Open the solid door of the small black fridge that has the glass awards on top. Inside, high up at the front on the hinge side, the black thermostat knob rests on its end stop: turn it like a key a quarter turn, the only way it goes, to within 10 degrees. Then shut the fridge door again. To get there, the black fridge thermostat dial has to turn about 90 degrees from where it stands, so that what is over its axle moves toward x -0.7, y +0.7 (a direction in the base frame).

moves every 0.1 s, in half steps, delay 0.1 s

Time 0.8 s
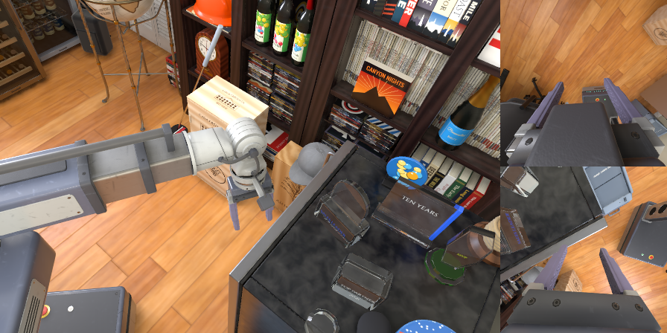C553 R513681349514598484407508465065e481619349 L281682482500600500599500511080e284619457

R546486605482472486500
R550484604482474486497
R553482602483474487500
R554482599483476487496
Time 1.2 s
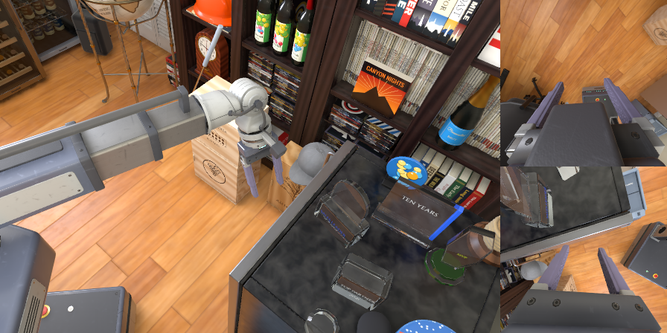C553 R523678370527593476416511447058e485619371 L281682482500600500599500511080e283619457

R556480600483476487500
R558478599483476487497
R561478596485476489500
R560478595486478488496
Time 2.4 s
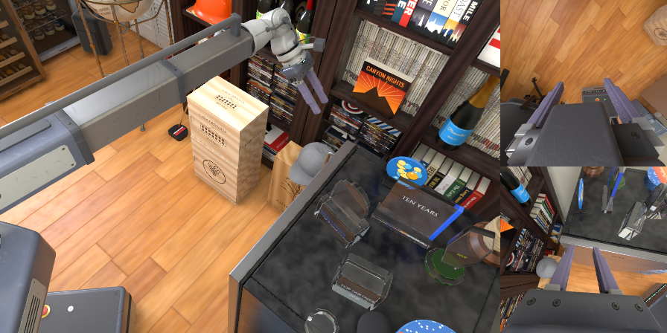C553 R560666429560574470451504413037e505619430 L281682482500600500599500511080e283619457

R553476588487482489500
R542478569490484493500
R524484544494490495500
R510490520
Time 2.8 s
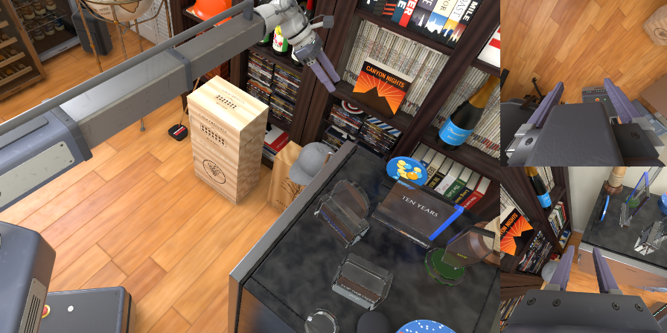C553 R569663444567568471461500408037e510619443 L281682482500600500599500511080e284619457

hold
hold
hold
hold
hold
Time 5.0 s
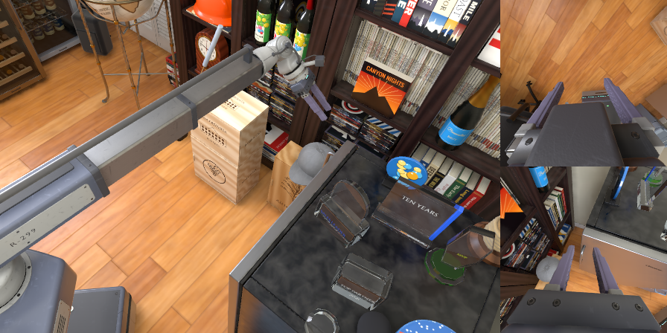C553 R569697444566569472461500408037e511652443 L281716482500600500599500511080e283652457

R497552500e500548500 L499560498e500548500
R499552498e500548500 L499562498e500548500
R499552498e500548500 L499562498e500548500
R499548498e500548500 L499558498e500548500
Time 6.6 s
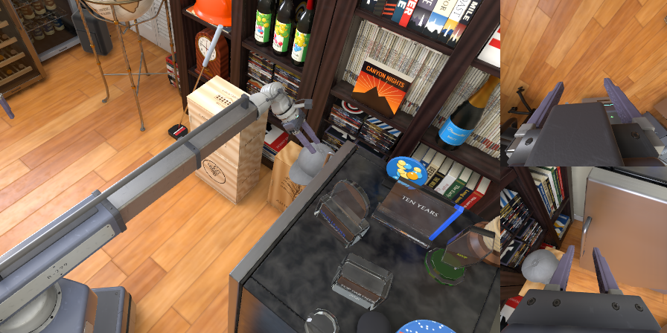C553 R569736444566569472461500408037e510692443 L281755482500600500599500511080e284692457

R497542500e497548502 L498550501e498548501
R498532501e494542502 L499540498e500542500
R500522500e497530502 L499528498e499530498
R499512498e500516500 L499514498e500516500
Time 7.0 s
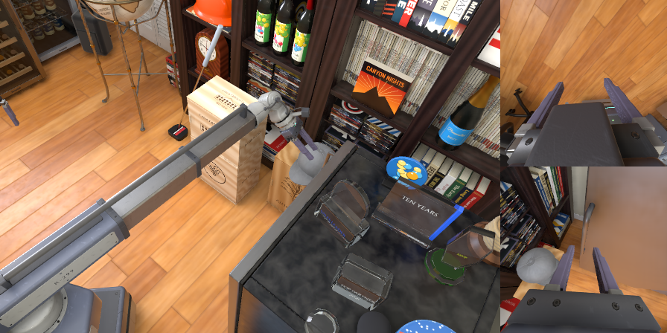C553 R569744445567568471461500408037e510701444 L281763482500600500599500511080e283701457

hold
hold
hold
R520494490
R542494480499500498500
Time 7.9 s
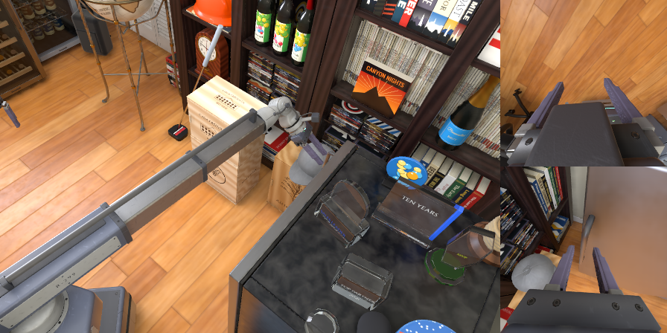C553 R580744439568568471461499408037e521702440 L281764482500600500599500511080e283702457

R519496492
hold
hold
R497496500502500499464
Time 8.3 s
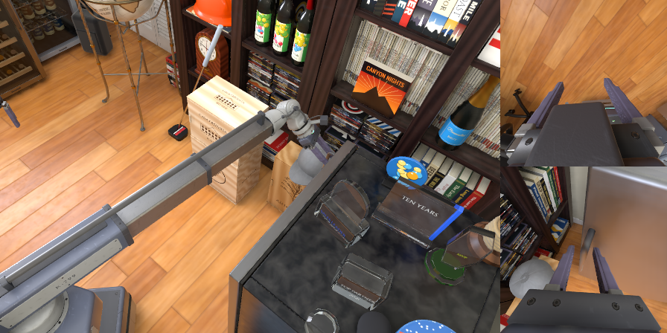C553 R584744438568568471461500408037e523702439 L281764482500600500599500511080e283702457

hold
hold
hold
hold
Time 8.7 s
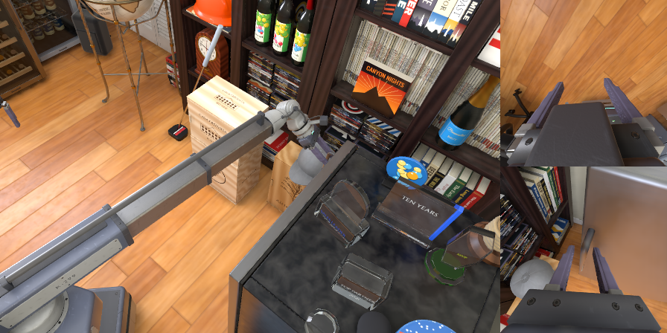C553 R584744438568568471461500408024e523702439 L281764482500600500599500511080e284702457

hold
hold
hold
hold
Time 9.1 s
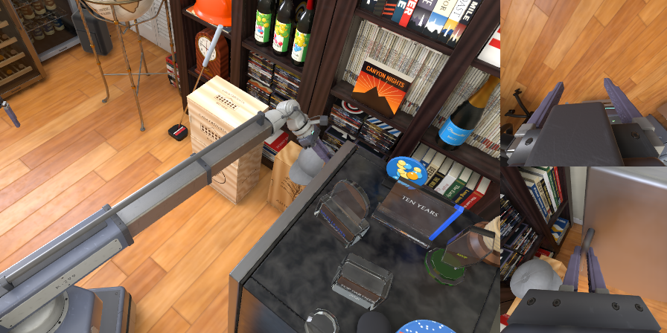C553 R584744438568568471461500408012e523702439 L281764482500600500599500511080e284702457

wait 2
R479496512500498500500
R455496527500494500500
R422496549500490500500
R389496565500486500500
R382496562500488500500 L497500500
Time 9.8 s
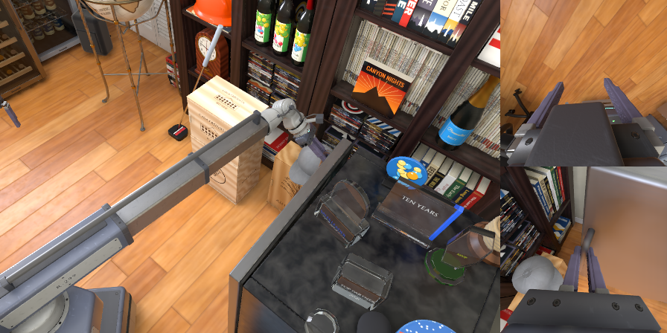C553 R574744444569568475466500406012e511702443 L281764482500600500599500511080e283702457

R389496555500488500500
R387496549500488500500 L502498499
R385496543500488500500
R382496538500488500500
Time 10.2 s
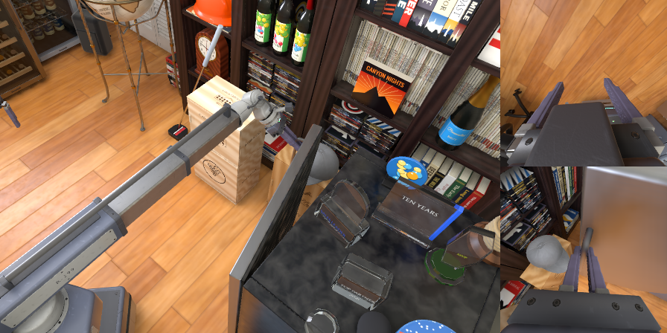C553 R552744455572567482475500403012e489702447 L281764482500600500599500511080e283702457

R380496534500488500500
R380496529500490500500
R379496523500490500500
R380496517500488500500
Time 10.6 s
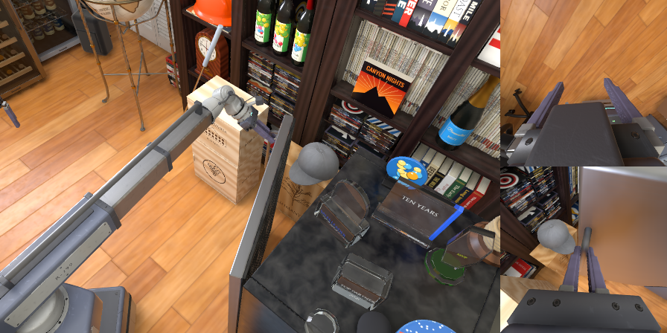C553 R528744462573567488484500401012e467702448 L281765482500600500599500511080e283702457

R379496513500488500500
R377496507500488500500
R378496501500488500500
R379496496500488500500 L502496499
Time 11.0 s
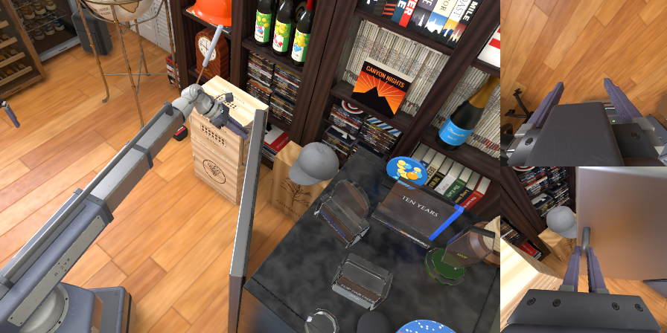C553 R504744465574567495493500400012e445702444 L281765482500600500599500511080e283702457

R377496492501488502500
R379496486500490500500
R378498481500490500500
R381498474500488500500
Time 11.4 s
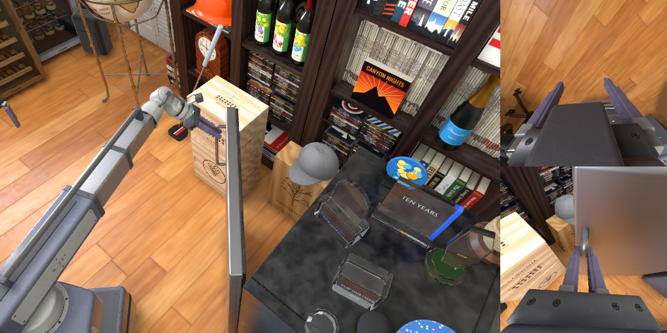C553 R480744463574568502503500400012e424702437 L281764482500600500599500511080e284702457

R380498470500488500500
R381498464500488500500 L499498498
R385498459500490500500
R387498455500488500500 L499498498
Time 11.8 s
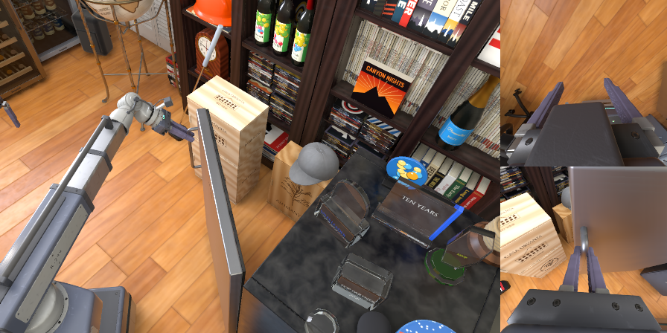C553 R456744457573568509512500401012e404702426 L281764482500600500599500511080e284702457

R389498451500488500500
R390498446500488500500
R394498441500490500500
R395498435500490500500
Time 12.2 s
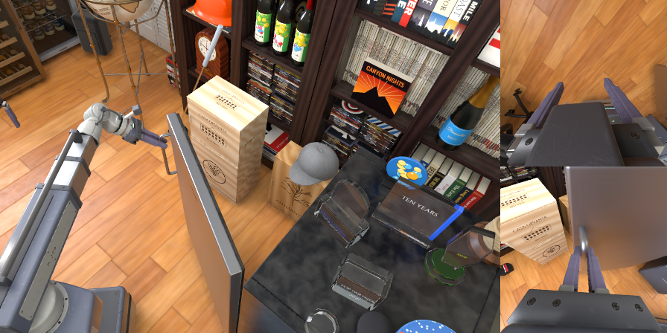C553 R434744448572568516521500402012e386702411 L281765482500600500599500511080e284702457

R398498433500488500500
R402498428500488500500
R408498426500488500500
R424498434500492500500
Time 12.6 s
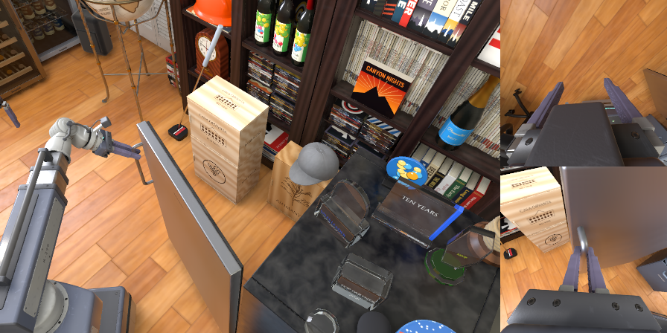C553 R414744434570568522531500405012e372702393 L281765482500600500599500511080e284702457

R443498447500494500514
R469498470
hold
hold
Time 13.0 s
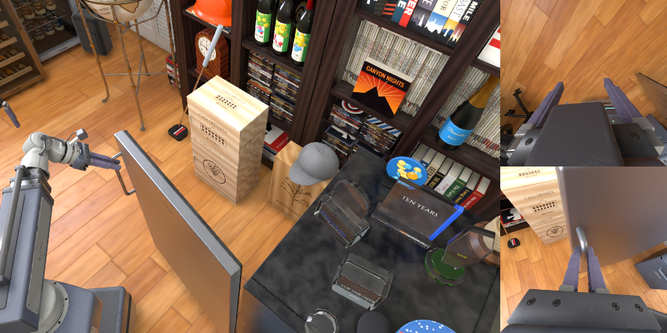C553 R404744425569567525535500406016e367702385 L281764482500600500599500511080e284702457

R501500502
hold
hold
hold
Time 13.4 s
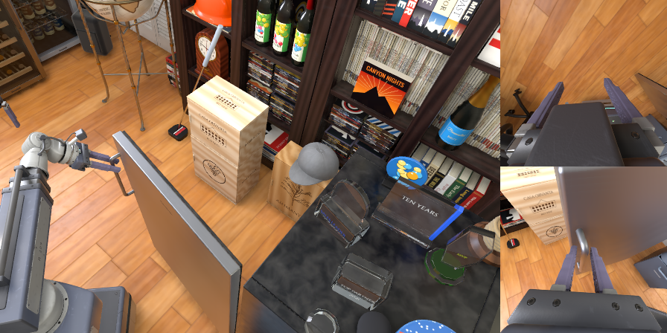C553 R404744425569568525534500406026e367702385 L281764482500600500599500511080e284702457

hold
R484498494500500500505
R466498487
R446498480
R443494475502502499500
R466476466503508488500
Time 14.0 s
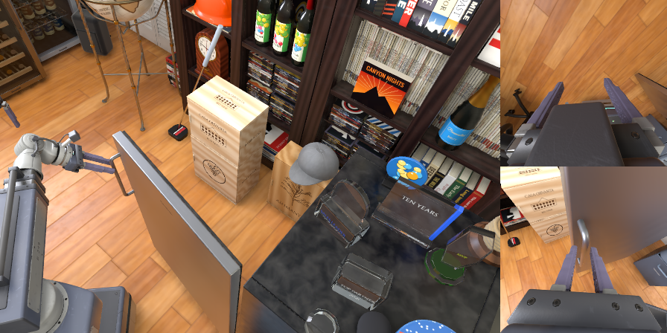C553 R397744423569567525534500406029e360702383 L281764482500600500599500511080e284702457

R496454456507516475500
R520440452510522469500
R529434455510522466500
R540428459508522463500
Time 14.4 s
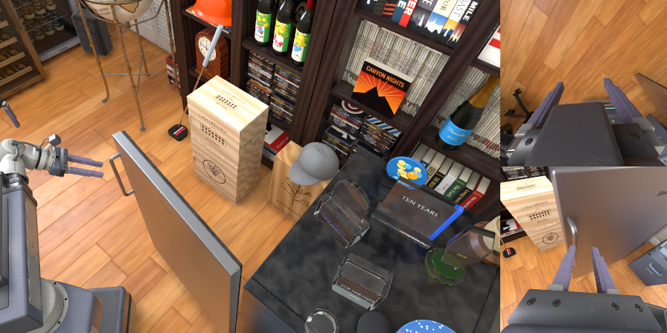C553 R396735414582554520524500403031e354702378 L281764482500600500599500511080e284702457

R549426465506522464500
R561424469503524463500
R572424473503524463500
R582422474502524464500
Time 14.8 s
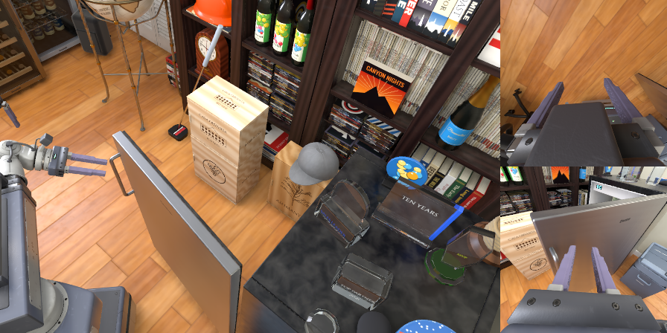C553 R406722408595531508508500400031e357702380 L281764482500600500599500511080e284702457

R591420472500524463500
R600426471498526467500
R604432467498528470500
R608442465497532475500
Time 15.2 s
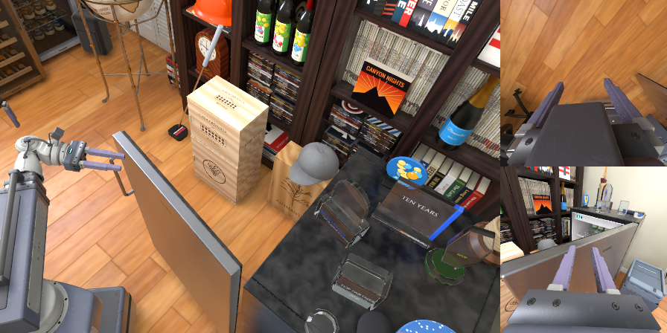C553 R425707402599509491491500400031e370702384 L281764482500600500599500511080e284702457

R609450464497534478500
R614456463494536482500
R612464464494536485500
R613472461496534488500
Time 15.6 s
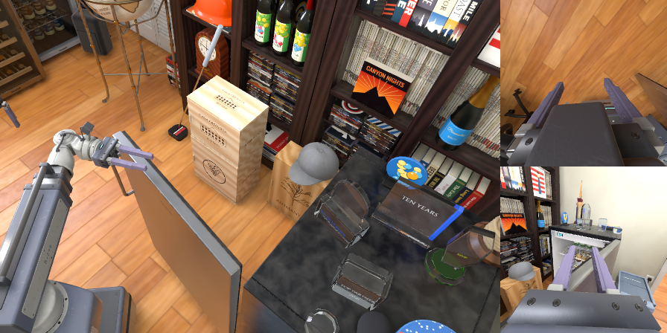C553 R447698395594494468468500405031e390702391 L281764482500600500599500511080e284702457

R613484459498532494500
R613500456501532502500
R611518455504532509500
R604542453512528516500
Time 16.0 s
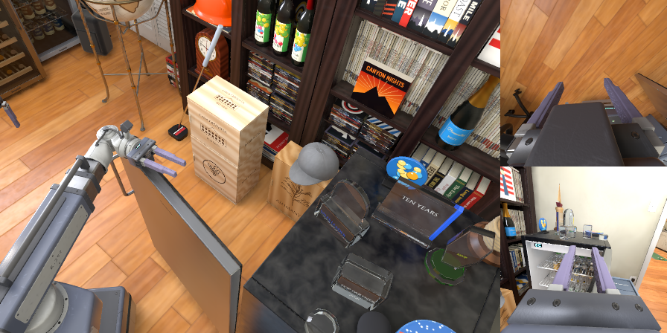C553 R472697386583492444444500417031e413702397 L281764482500600500599500511080e284702457

R595560447518524522500
R583572441521520527500
R578576434523516528500
R575572427514510534500
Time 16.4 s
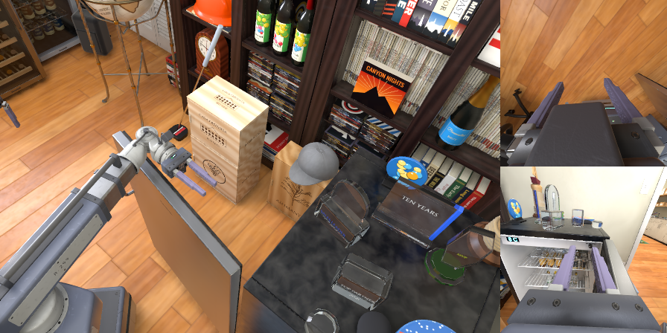C553 R490710374573513433432500426031e432702394 L281764482500600500599500511080e284702457

R572562422503504539500
R570552416496500542500
R569548411493498542500
R570544408490496541500
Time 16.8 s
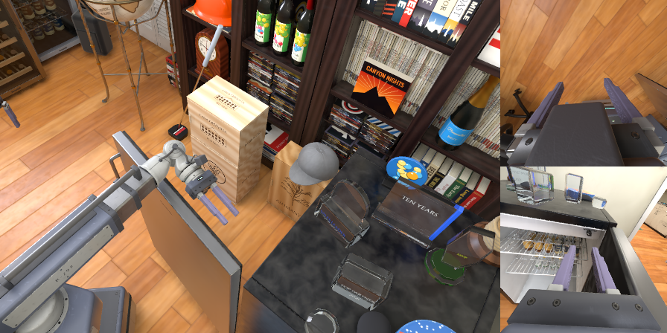C553 R503720360566529431433483428031e448702382 L281764482500600500599500511080e283702457

R567540408490496541500
R561538407492494540500
R557534411492494537500
R534520441495496523500
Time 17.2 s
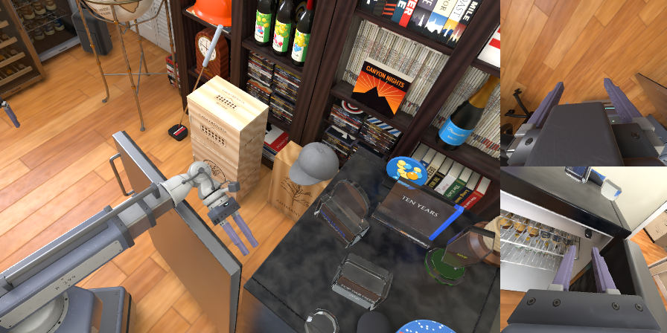C553 R516728342558542431443461428031e462702367 L281764482500600500599500511080e283702457

R515506477
hold
R498498501500498500500
hold
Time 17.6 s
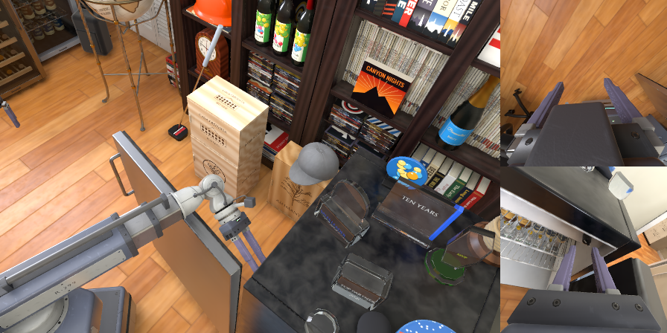C553 R520730336556545431447456428031e464702365 L281764482500600500599500511080e284702457

R497498500500500500500
hold
R502498499
R509500491
R517504483503500500500
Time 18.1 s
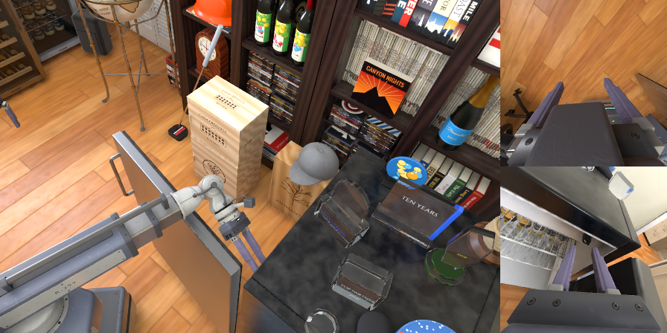C553 R520730336556545431447455428031e465702364 L281764482500600500599500511080e284702457

R521504478
R520500476
R516498481
R511498485
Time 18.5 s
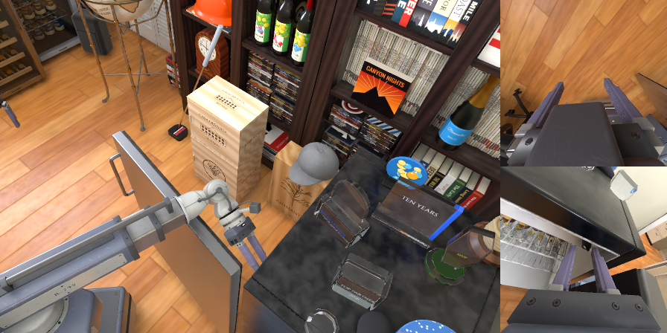C553 R524731332556547431447456427031e468702361 L281764482500600500599500511080e284702457

hold
hold
hold
R500498500500500500480
hold
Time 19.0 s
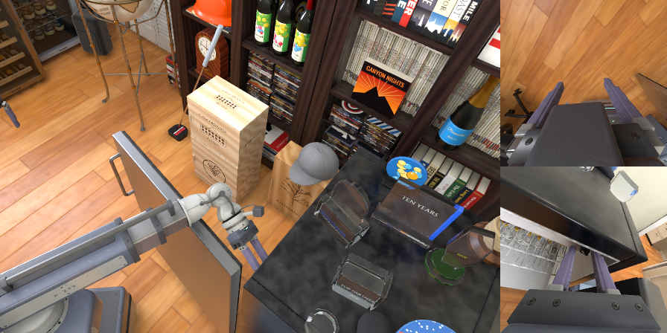C553 R525731331556547431447456427031e469702360 L281764482500600500599500511080e284702457

hold
hold
R502500503500500500500
hold
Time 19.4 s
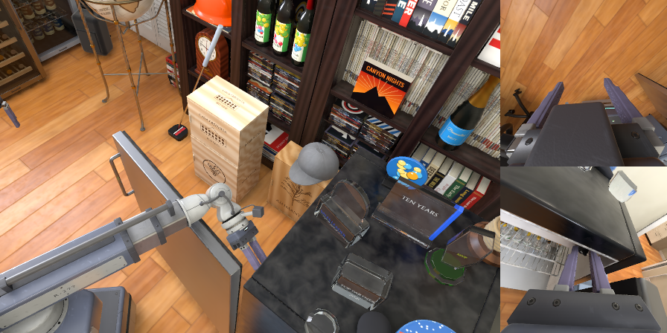C553 R525731330556546431447456428021e469702360 L281764482500600500599500511080e284702457

R502500503509508489500
R502500503527522469500
R502500503540534452500
R501500502545540443500
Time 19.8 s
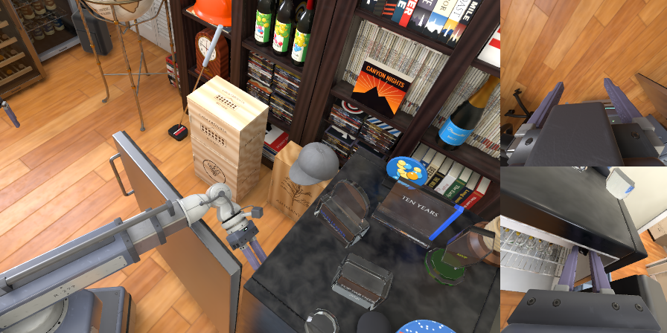C553 R525731330556547431437471428021e469702360 L281764482500600500599500511080e283702457

R501498502547540442500
R502498499547542442500
R502498499538536453510
R500498497520522476506
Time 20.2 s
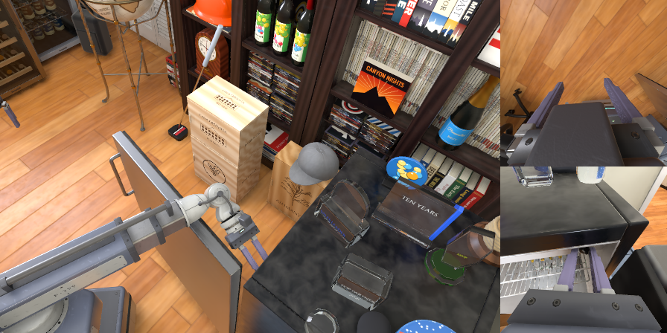C553 R525731331558546433419520444022e468702360 L281764482500600500599500511080e284702457

R499500496507512493500
hold
R502500499
hold
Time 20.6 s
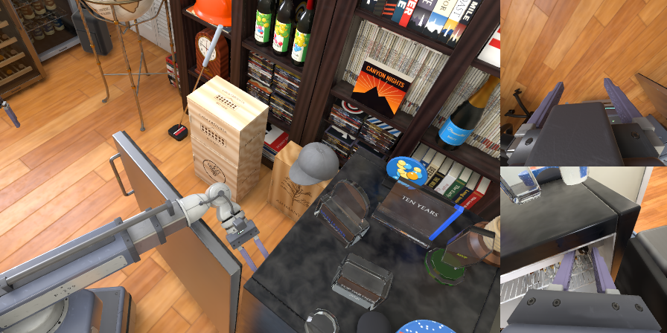C553 R525731331556546431417528451028e469702360 L281764482500600500599500511080e284702457

hold
hold
hold
R500498500482486523500
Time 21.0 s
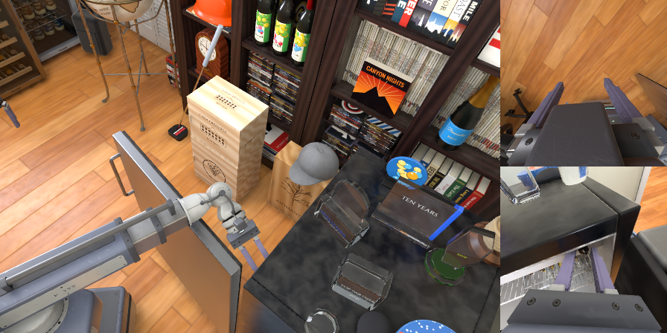C553 R525731331556546431417528452028e469702360 L281764482500600500599500511080e284702457

R500498500465470544500
R499498498455460557500
R499498498455460557500
R499498498453460558500
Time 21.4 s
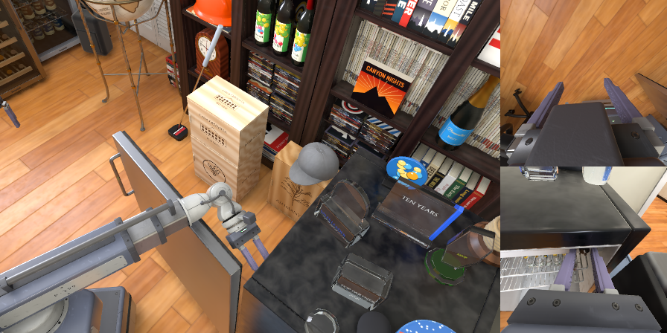C553 R525731331556547431429485432028e469702360 L281764482500600500599500511080e284702457

R500498500456464556500
R500498500471476535500
hold
hold
